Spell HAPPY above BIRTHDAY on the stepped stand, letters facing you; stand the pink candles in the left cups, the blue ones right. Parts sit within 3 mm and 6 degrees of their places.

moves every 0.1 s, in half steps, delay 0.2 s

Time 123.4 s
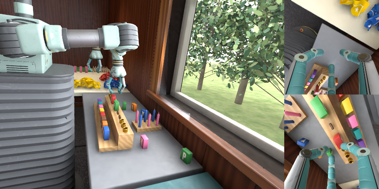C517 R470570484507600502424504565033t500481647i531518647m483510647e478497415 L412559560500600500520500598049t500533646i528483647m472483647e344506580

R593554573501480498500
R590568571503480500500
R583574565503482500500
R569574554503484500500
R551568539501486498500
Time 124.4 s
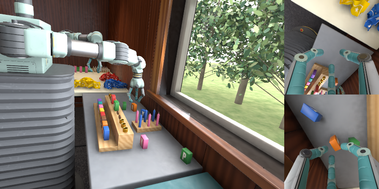C517 R495591504505600503413503549033t500481647i531518647m483510647e468516437 L412559560500600500520500598049t500533646i528483647m472483647e344505580

hold
hold
R497510497
R498522496
R498534496
R498536496501500498500
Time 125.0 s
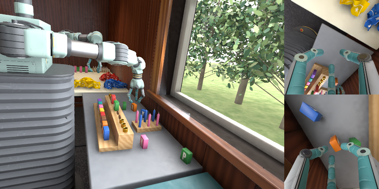C517 R495593504506600503413503549033t500481647i531518647m483510647e468517437 L412559560500600500520500598049t500533646i528483647m472483647e344505580

R498532496
R498524496
R498514496
hold
hold
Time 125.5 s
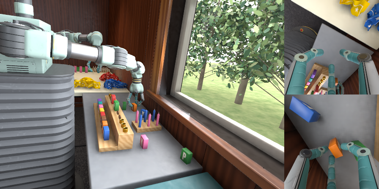C517 R495599504506600504413504549033t500481647i531518647m483510647e467521438 L412559560500600500520500598049t500533646i528483647m472483647e344505580

hold
hold
Rt500505500i497498501m504498500
hold
Rt500504500i496498501m504498500
Ri495497500m502498500
